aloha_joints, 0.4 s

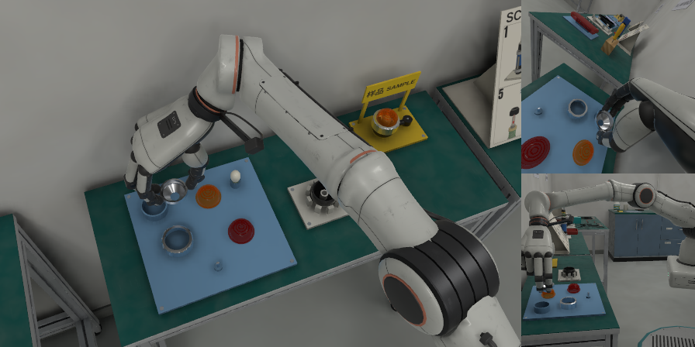R joints -32 60 40 12 88 -113, 622 515 78, 1 2 -100, -34 94 1, 45, tips 21 33 176, 34 100 178, 9 99 177, -14 60 80, -31 59 72. Torso joints 396. Camera 147 393 880, 53 -4 -84, -2 -100 4
[-0.560, 1.046, 0.697, 0.217, 1.540, -1.970, 0.33, 0.021, 0.033, 0.176, 0.034, 0.100, 0.178, 0.009, 0.099, 0.177, -0.014, 0.060, 0.080, -0.031, 0.059, 0.072, 0.396]

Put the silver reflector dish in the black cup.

[-0.514, 0.961, 0.850, 0.239, 1.513, -2.039, 0.22, 0.022, 0.040, 0.175, 0.033, 0.096, 0.177, 0.009, 0.097, 0.177, -0.014, 0.060, 0.080, -0.030, 0.059, 0.072, 0.396]
